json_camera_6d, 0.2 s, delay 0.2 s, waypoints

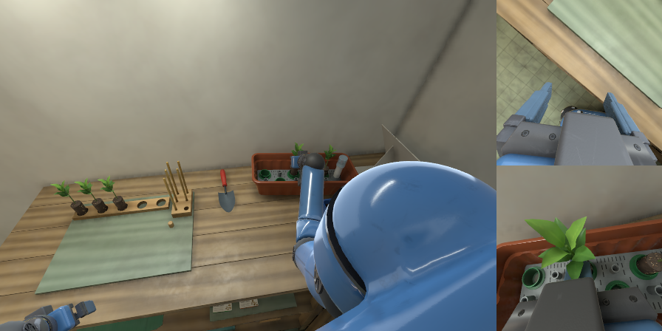R 222 -21 992, -5 -5 100, 100 -3 5, 3. L -446 387 530, -26 43 86, 78 -43 45, 94. Base. Camera 792, 0 -73 -68
{"right": {"position": [0.222, -0.021, 0.992], "rotation": [-0.024, -0.998, -0.056, 0.998, -0.027, 0.053], "gripper": 0.003}, "left": {"position": [-0.446, 0.387, 0.530], "rotation": [-0.563, -0.794, 0.226, 0.783, -0.426, 0.454], "gripper": 0.094}, "base": [0.000, 0.000, 0.000]}

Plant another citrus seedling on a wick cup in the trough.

{"right": {"position": [0.222, -0.007, 1.005], "rotation": [-0.025, -0.998, -0.057, 0.998, -0.028, 0.053], "gripper": 0.005}, "left": {"position": [-0.447, 0.386, 0.530], "rotation": [-0.564, -0.793, 0.231, 0.783, -0.425, 0.455], "gripper": 0.094}, "base": [0.000, 0.001, 0.000]}
